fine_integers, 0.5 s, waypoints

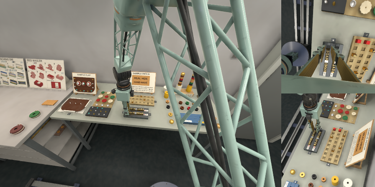R 552 380 51, 0 0 -100, 100 0 0, 27. Camera 64 219 660, 76 8 -65, 11 -99 0
55209,38027,5114,-22174,-22233,37,2733

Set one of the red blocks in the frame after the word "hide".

56278,38447,7194,-22174,-22233,38,2732
